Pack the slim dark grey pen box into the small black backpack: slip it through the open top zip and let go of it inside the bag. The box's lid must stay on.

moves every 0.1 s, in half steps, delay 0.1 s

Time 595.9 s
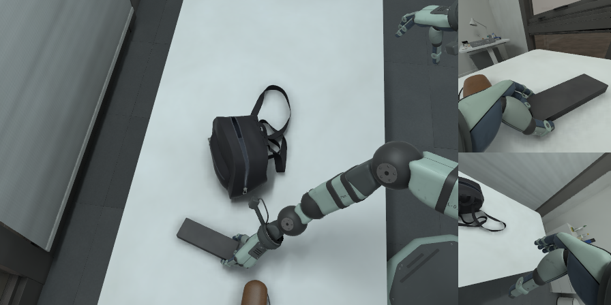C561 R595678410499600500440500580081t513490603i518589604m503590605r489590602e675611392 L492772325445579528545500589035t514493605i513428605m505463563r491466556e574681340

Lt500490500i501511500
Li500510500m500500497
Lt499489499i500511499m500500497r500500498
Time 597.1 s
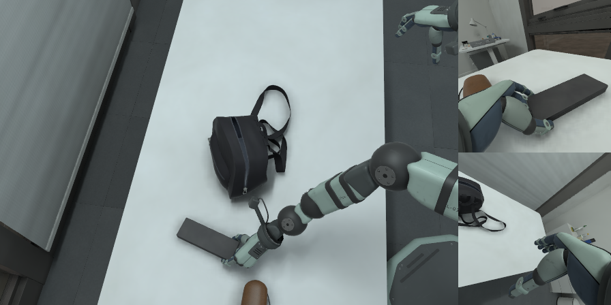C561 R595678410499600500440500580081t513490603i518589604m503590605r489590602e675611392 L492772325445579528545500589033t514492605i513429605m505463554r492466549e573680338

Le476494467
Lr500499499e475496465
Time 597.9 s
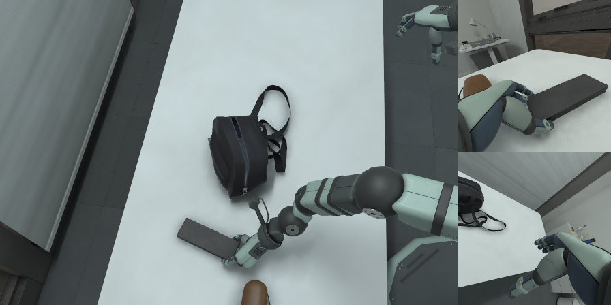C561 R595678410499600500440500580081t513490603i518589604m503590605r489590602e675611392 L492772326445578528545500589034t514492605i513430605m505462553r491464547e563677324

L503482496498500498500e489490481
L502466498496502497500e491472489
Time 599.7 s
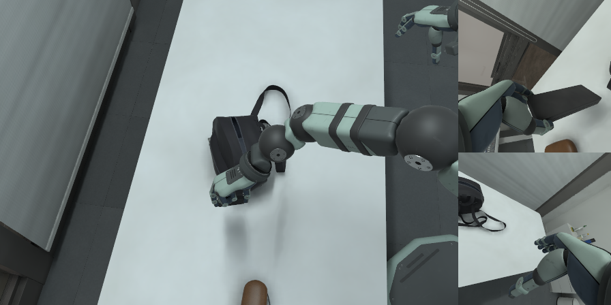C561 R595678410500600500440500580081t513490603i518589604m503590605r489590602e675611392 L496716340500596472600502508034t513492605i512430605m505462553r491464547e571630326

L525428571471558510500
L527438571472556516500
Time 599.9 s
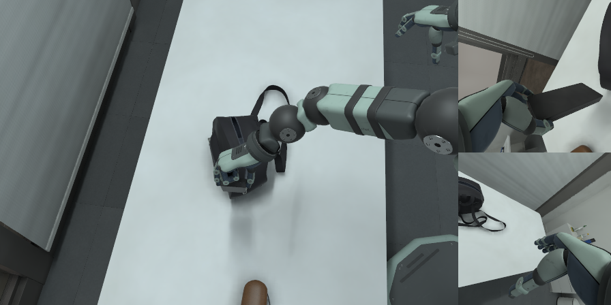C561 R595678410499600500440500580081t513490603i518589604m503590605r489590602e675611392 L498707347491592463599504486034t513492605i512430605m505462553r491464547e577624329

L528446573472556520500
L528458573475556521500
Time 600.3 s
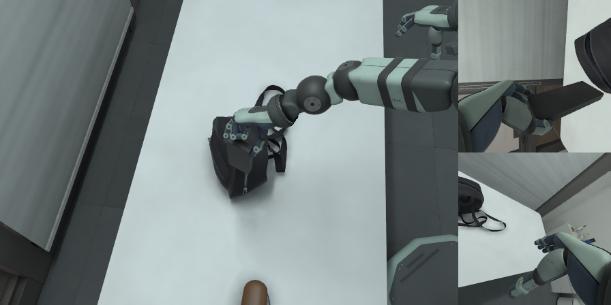C561 R595678410500600500440500580081t513490603i518589604m503590605r489590602e675611392 L502696362462581455583508446034t513492605i512430605m505462553r491464547e588618336

L527484565480554533500
L526490559484550532500
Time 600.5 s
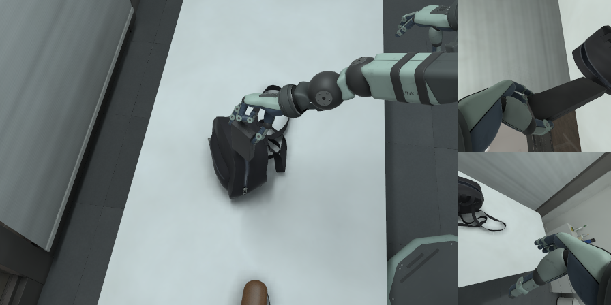C561 R595678410500600500440500580081t513490603i518589604m503590605r489590602e675611392 L504693369445572458570512429034t513492605i512430605m505462553r491464547e592617338

L523498551488544530500
L519502540491536527500
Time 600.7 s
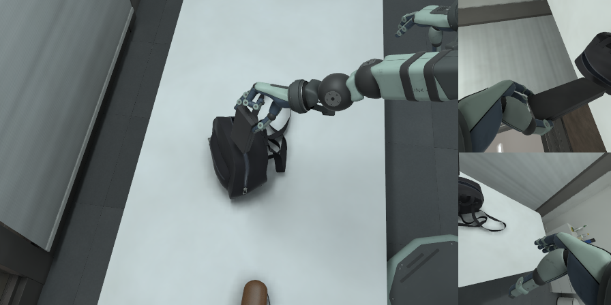C561 R595678410500600500440500580081t513490603i518589604m503590605r489590602e675611392 L506692376430562465554514417034t513492605i512430605m505462553r491464547e596617341

L514504530493530525500
L511502523496524519500
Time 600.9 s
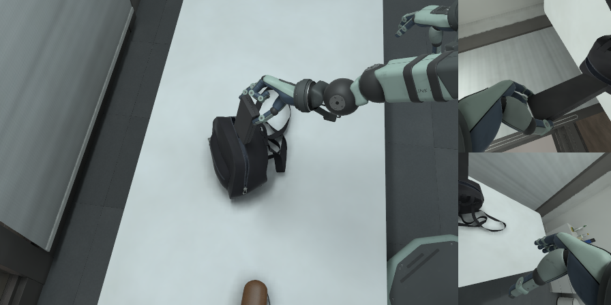C561 R595678410499600500440500580081t513490603i518589604m503590605r489590602e675611392 L507692381420554474540516410034t513492605i512430605m505462553r491464547e597618344

L510502515498518514500
L507498509497512508500
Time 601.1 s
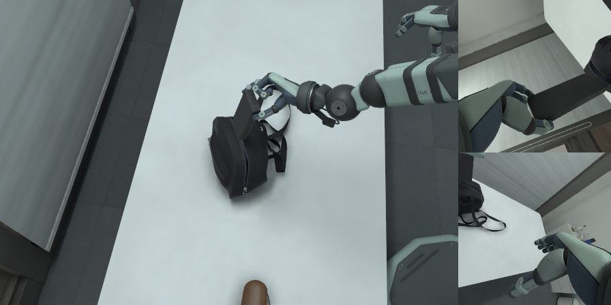C561 R595678410500600500440500580081t513490603i518589604m503590605r489590602e675611392 L508692384414547481530517406034t513492605i512430605m505462553r491464547e598620345

L504498503499506504500
hold
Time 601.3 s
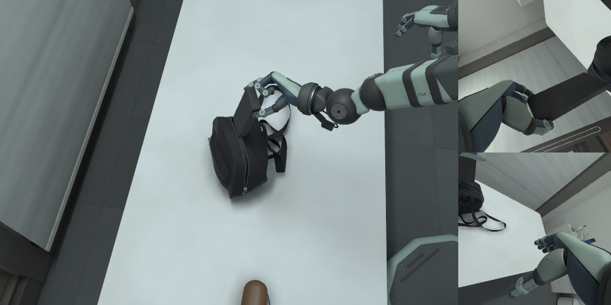C561 R595678410500600500440500580081t513490603i518589604m503590605r489590602e675611392 L508692386411544485525517405034t513492605i512430605m505462553r491464547e598621346

hold
hold
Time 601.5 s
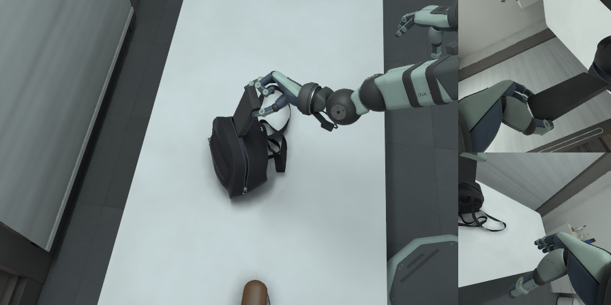C561 R595678410499600500440500580081t513490603i518589604m503590605r489590602e675611392 L508692386411543485524517404034t513492605i512430605m505462553r491464547e598621346

hold
hold
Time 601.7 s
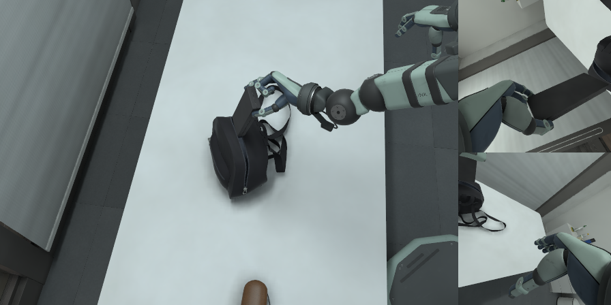C561 R595678410499600500440500580081t513490603i518589604m503590605r489590602e675611392 L508692386411543485524517404034t513492605i512430605m505462553r491464547e598621346

L504498498
hold
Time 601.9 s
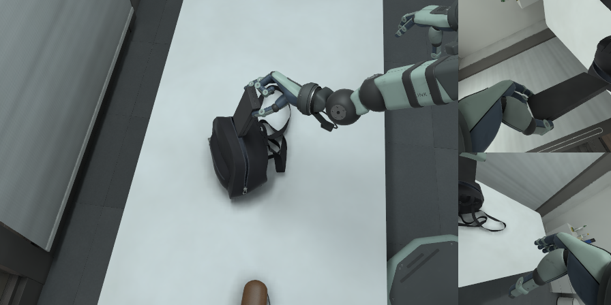C561 R595678410499600500440500580081t513490603i518589604m503590605r489590602e675611392 L508692386411543485524517404034t513492605i512430605m505462553r491464547e598621346

hold
hold
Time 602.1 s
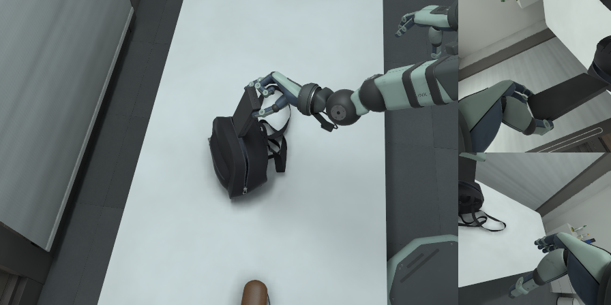C561 R595678410499600500440500580081t513490603i518589604m503590605r489590602e675611392 L508692385411543485524517404034t513492605i512430605m505462553r491464547e598621346

L503508496500502500500
L503520494502504498500
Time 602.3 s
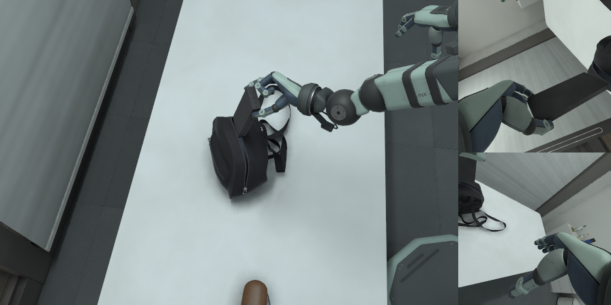C561 R595678410499600500440500580081t513490603i518589604m503590605r489590602e675611392 L508692385411543485524517404034t513492605i512430605m505462553r491464547e598621346

L503534492502506498500
L503542492502506500500
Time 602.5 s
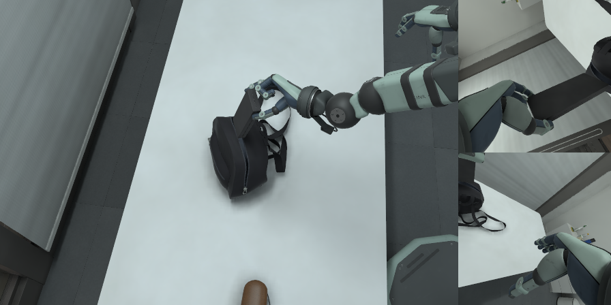C561 R595678410499600500440500580081t513490603i518589604m503590605r489590602e675611392 L508695385411544487523517404034t513492605i512430605m505462553r491464547e597621346

L503548492501504504500
L499546492501500510500t499490499
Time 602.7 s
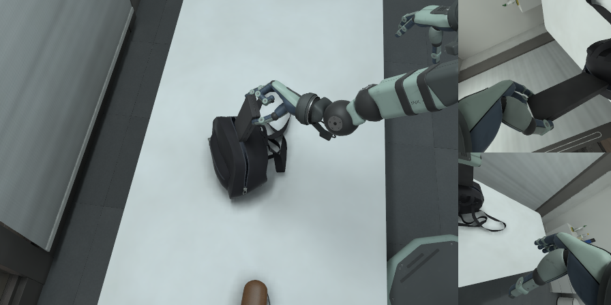C561 R595678410499600500440500580081t513490603i518589604m503590605r489590602e675611392 L508699384411544489521518404034t513492605i512430605m505462553r491464547e595624347

L491544491502498516500
L484542488505496520500
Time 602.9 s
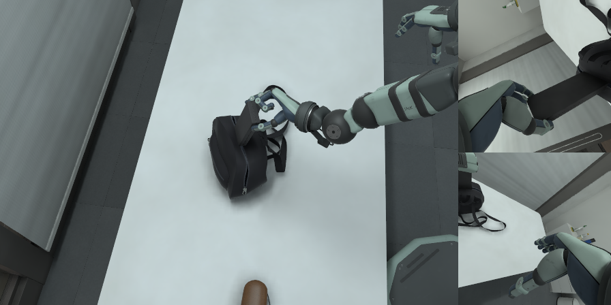C561 R595678410499600500440500580081t513490603i518589604m503590605r489590602e675611392 L508704383410542489520519404034t513492604i512430605m505462553r491464547e593628348

L484542486508498515500
L488542483511500507500
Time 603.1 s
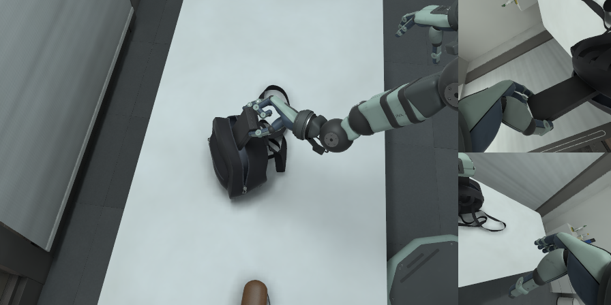C561 R595678410499600500440500580081t513490603i518589604m503590605r489590602e675611392 L506709382407536489520521404034t512492604i512430605m505462553r491464547e589635350

L492544487516502498500
L494544489522504495500
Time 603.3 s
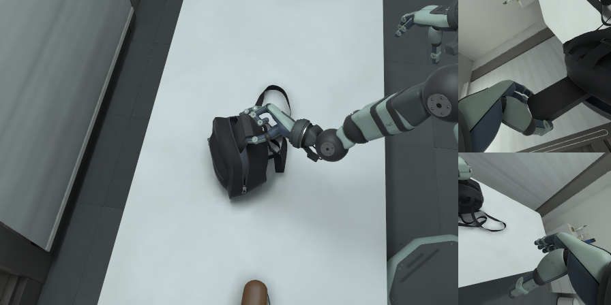C561 R595678410500600500440500580081t513490603i518589604m503590605r489590602e675611392 L504714381406533490519526405034t512492604i513430605m505462553r491464547e586641349

L495544493526508495500
L493546495528510494500
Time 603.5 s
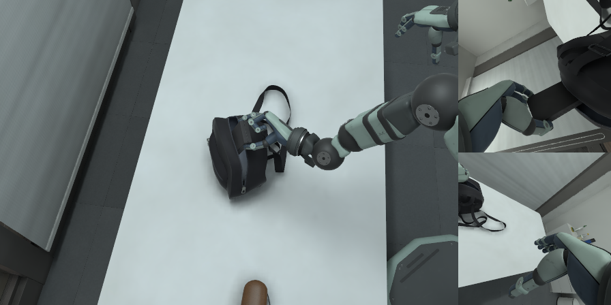C561 R595678410499600500440500580081t513490603i518589604m503590605r489590602e675611392 L503719380407536494519533407034t512492604i513430605m505462553r491464547e583645348

L494548497527510492500
L496548497529508492500
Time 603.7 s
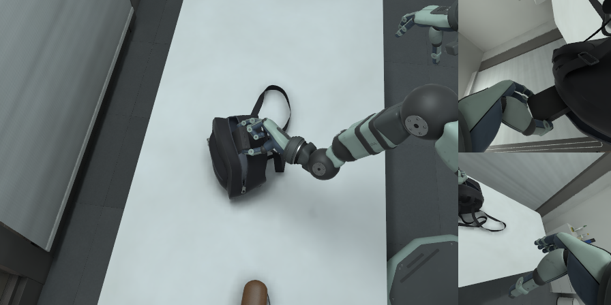C561 R595678410499600500440500580081t513490603i518589604m503590605r489590602e675611392 L502724379408538501516541410034t512492604i513430605m505462553r491464547e580650347

L496544497531508494500
L495544495531510494500
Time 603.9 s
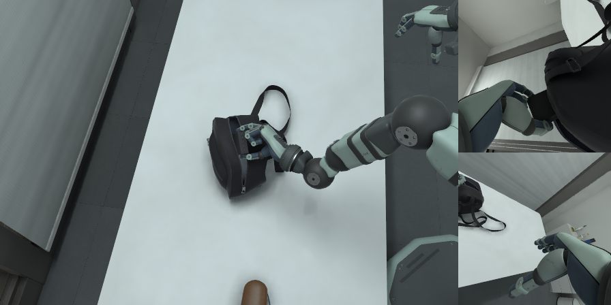C561 R595678410499600500440500580081t513490603i518589604m503590605r489590602e675611392 L501729379409541507515550415034t512492604i513430605m505462553r491464547e577656346

L495544495531510492500t501488499i501512499
L496542497529510492500
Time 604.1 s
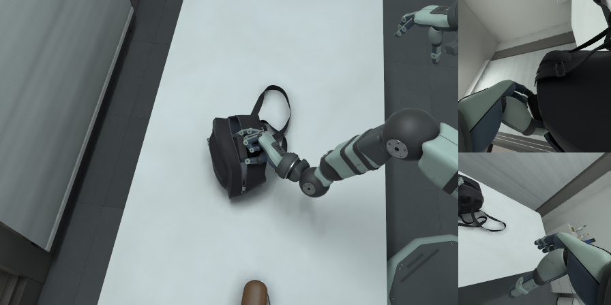C561 R595678410499600500440500580081t513490603i518589604m503590605r489590602e675611392 L501734379410541515514560421034t512492604i513430605m505462553r491464547e575663344

L496538497528508494500
L498532496522508495500
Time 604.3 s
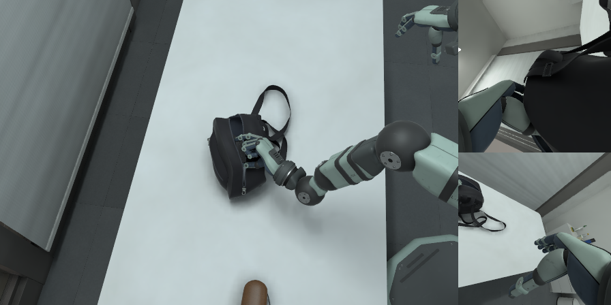C561 R595678410499600500440500580081t513490603i518589604m503590605r489590602e675611392 L500739379412542523514568428034t512492604i513430605m505462553r491464547e573669342

L499526496516506496500
L500518498512504498500
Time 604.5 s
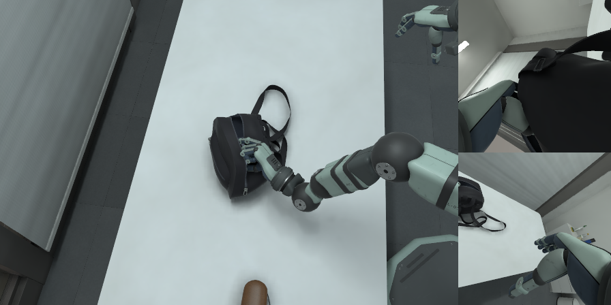C561 R595678410499600500440500580081t513490603i518589604m503590605r489590602e675611392 L499743379414542529513573433034t512492604i513430605m505462553r491464547e573675340

hold
hold
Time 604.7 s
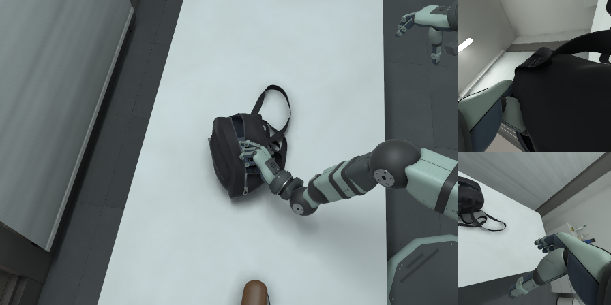C561 R595678410499600500440500580081t513490603i518589604m503590605r489590602e675611392 L499745379415541532513576436034t512492604i513430605m505462553r491464547e573679338

hold
hold
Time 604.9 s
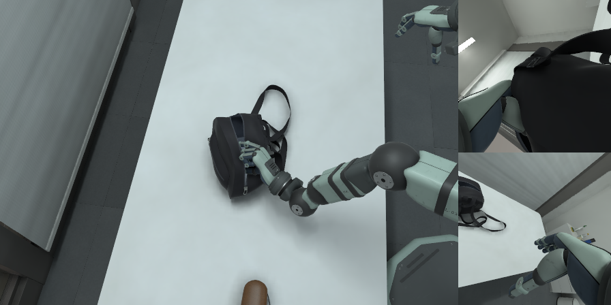C561 R595678410499600500440500580081t513490603i518589604m503590605r489590602e675611392 L499746379415541532513577437034t512492604i513430605m505462553r491464547e573679338

hold
hold
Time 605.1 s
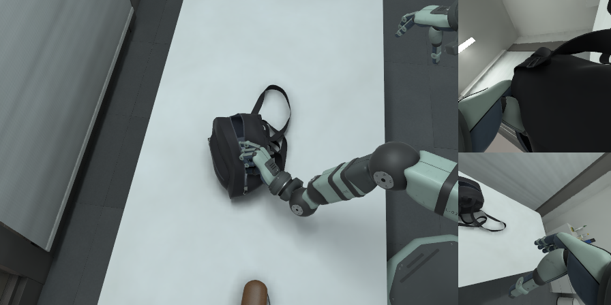C561 R595678410499600500440500580081t513490603i518589604m503590605r489590602e675611392 L499746379415541532513576437034t512492604i513430605m505462553r491464547e573679338

hold
hold
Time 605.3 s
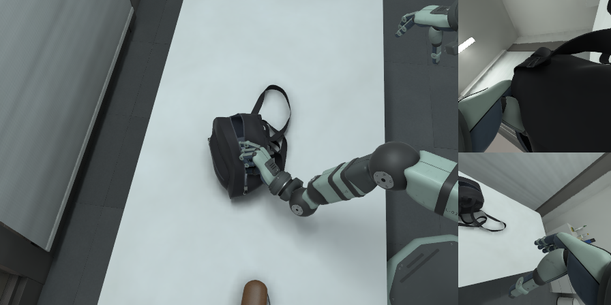C561 R595678410499600500440500580081t513490603i518589604m503590605r489590602e675611392 L499746379415541532513576437034t512492604i513430605m505462553r491464547e573679338

hold
hold
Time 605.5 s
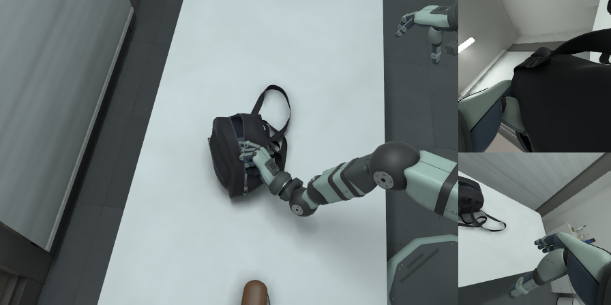C561 R595678410499600500440500580081t513490603i518589604m503590605r489590602e675611392 L499746379415541532513576437034t512492604i513430605m505462553r491464547e573679338

Lt501494500i500506500m500501502r500500502
L504496498t501504501i500496501m500502506r500502505
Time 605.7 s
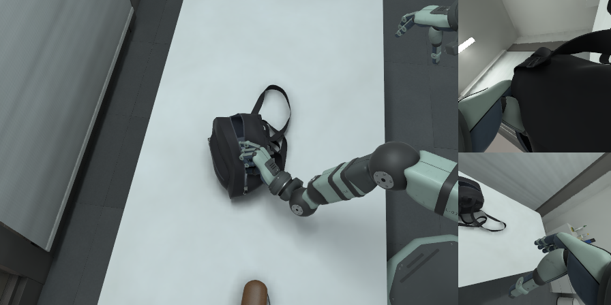C561 R595678410499600500440500580081t513490603i518589604m503590605r489590602e675611392 L499746379415541532513576437034t512492604i513430605m505462553r491464547e573679338

L504494498t501510500i500490500m500501506r500501506
L504492498t501510500i500490500m500500505r500501505
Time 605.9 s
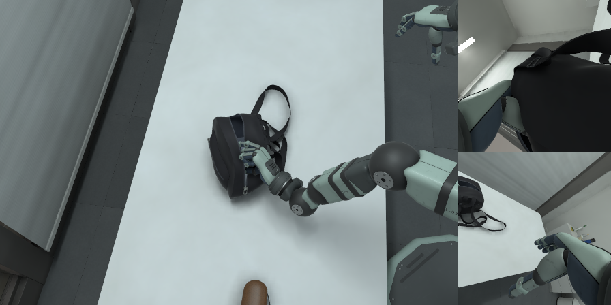C561 R595678410499600500440500580081t513490603i518589604m503590605r489590602e675611392 L499745379415541532513576437034t512493605i513429605m505463555r492465549e573679338

L505492495500500500500t501509499m500500505r500501506
L507486491498500498500t501506499i500498500r500501505
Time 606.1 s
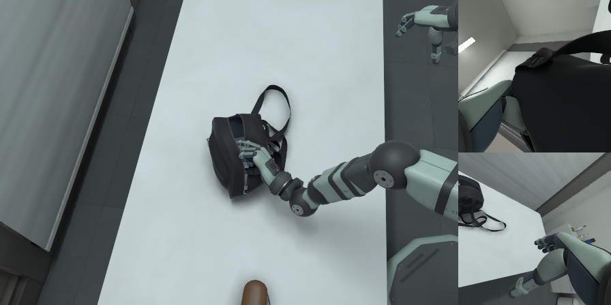C561 R595678410499600500440500580081t513490603i518589604m503590605r489590602e675611392 L499745378415541532513576437044t512499605i513422606m505463559r492466553e573678338

L510476487498502496500r500500504
L516462482496504497500t500503500
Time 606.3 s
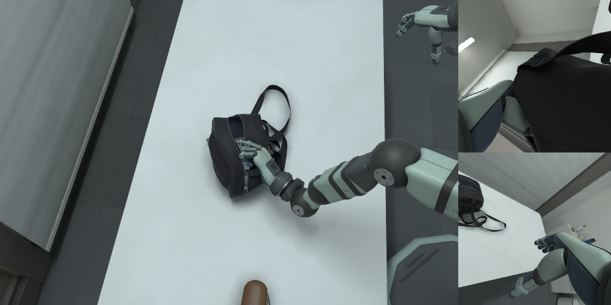C561 R595678410500600500440500580081t513490603i518589604m503590605r489590602e675611392 L499744377415542532513576436049t513503604i513419605m505464562r492467556e572676339

L521452477491504495500t500501500r500499500
L529438474489504493500r500500498
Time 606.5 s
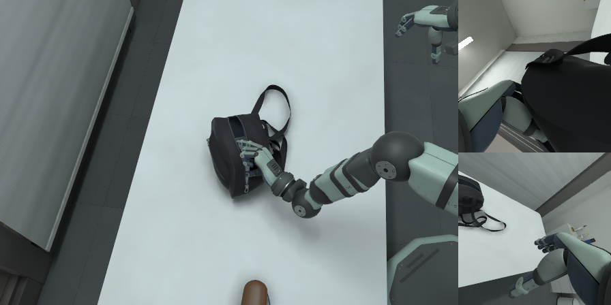C561 R595678410500600500440500580081t513490603i518589604m503590605r489590602e675611392 L501741376416544533513575435051t513505604i513419606m505464562r492466558e573671340

L535428473487506492500t500494501i500503500
L539424475485506492500t500490501i500507501m500500498r500500497
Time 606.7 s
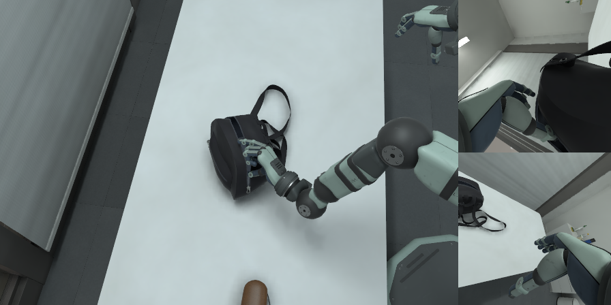C561 R595678410500600500440500580081t513490603i518589604m503590605r489590602e675611392 L503735373418547532514572432051t513505604i513419606m505464562r492466557e574663343

L542426478485504494500t500498500i500499500m500499500r500500499
L536438483487502494500
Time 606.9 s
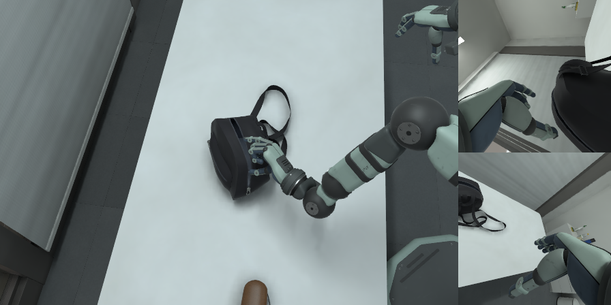C561 R595678410500600500440500580081t513490603i518589604m503590605r489590602e675611392 L507727370420551532515567427046t513501605i513422606m505464562r492466556e580654348

L527456488491502495500i500496499m500500501
L513476494
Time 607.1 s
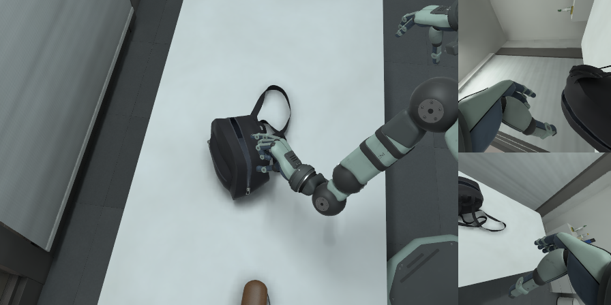C561 R595678410499600500440500580081t513490603i518589604m503590605r489590602e675611392 L511720368422555530516563424046t513500605i513421606m505463562r492466555e586648352

L506492497498500500500
hold
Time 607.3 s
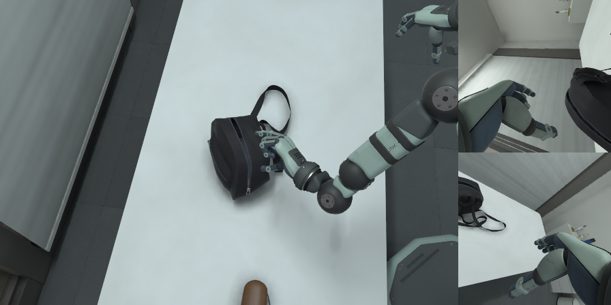C561 R595678410499600500440500580081t513490603i518589604m503590605r489590602e675611392 L513717368423556529516562423048t513502604i513420605m505463562r492466555e590647354

hold
hold
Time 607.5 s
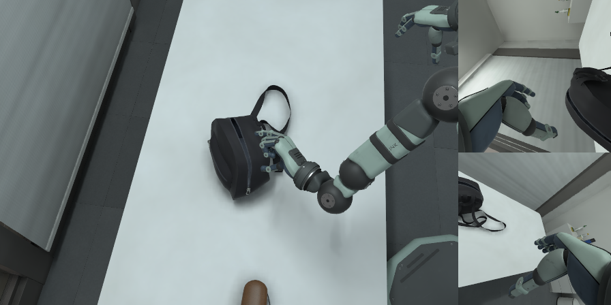C561 R595678410500600500440500580081t513490603i518589604m503590605r489590602e675611392 L513718368422556529516561423048t513502604i513420605m505464562r492466555e590646354

hold
hold
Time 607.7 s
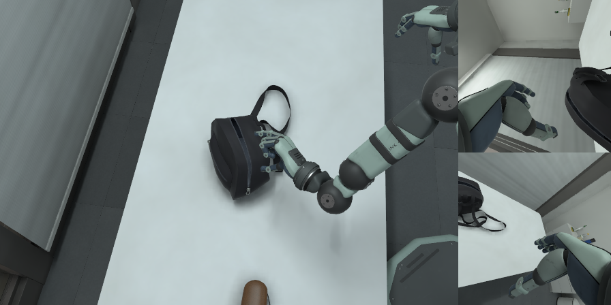C561 R595678410500600500440500580081t513490603i518589604m503590605r489590602e675611392 L513718368422556529516561423048t513502604i513420605m505464562r492466555e590646354

L502498500
hold
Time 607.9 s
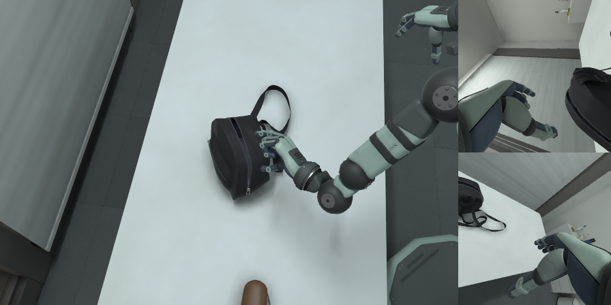C561 R595678410499600500440500580081t513490603i518589604m503590605r489590602e675611392 L513718368422556529516561423048t513502604i513420605m505464562r492466555e590646354

hold
hold
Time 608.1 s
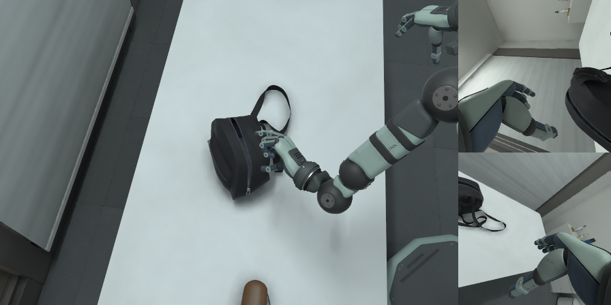C561 R595678410499600500440500580081t513490603i518589604m503590605r489590602e675611392 L513718368422556529516561423048t513502604i513420605m505464562r492466555e590647354

hold
hold
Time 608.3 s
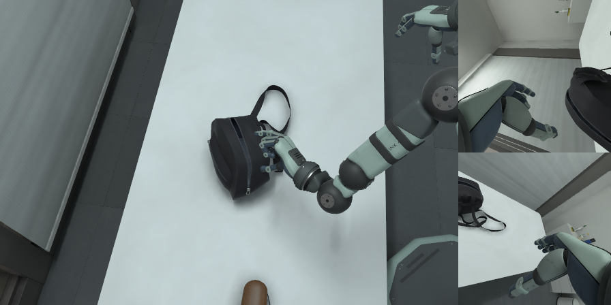C561 R595678410500600500440500580081t513490603i518589604m503590605r489590602e675611392 L513718368422556529516561423048t513502604i513420605m505464562r492466555e590647354

hold
hold
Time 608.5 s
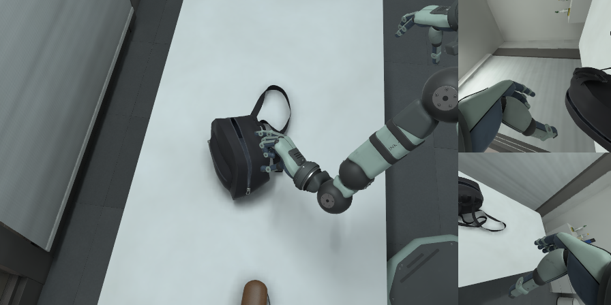C561 R595678410499600500440500580081t513490603i518589604m503590605r489590602e675611392 L513718368422556529516561423048t513502604i513420605m505464562r492466555e590647354

hold
hold
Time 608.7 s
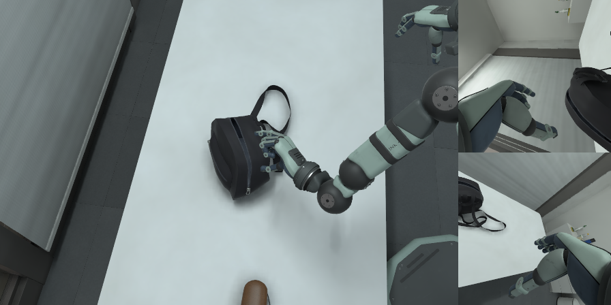C561 R595678410499600500440500580081t513490603i518589604m503590605r489590602e675611392 L513718368422556529516561423048t513502604i513420605m505464562r492466555e590647354

hold
hold
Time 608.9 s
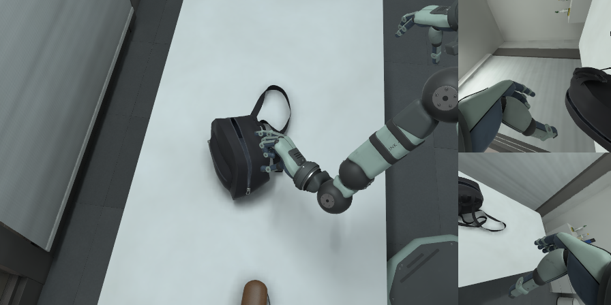C561 R595678410499600500440500580081t513490603i518589604m503590605r489590602e675611392 L513718368422556529516561423048t513502604i513420605m505464562r492466555e590647354

hold
hold
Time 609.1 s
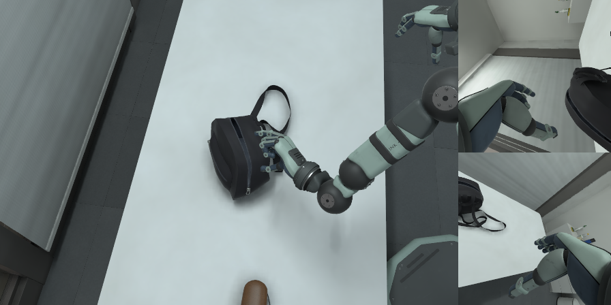C561 R595678410499600500440500580081t513490603i518589604m503590605r489590602e675611392 L513718368422556529516561423048t513502604i513420605m505464562r492466555e590647354

hold
hold
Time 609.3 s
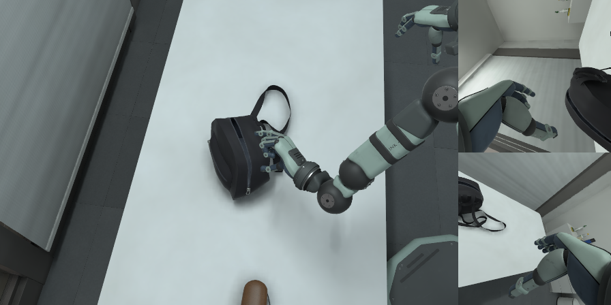C561 R595678410499600500440500580081t513490603i518589604m503590605r489590602e675611392 L513718368422556529516561423048t513502604i513420605m505464562r492466555e590647354

done
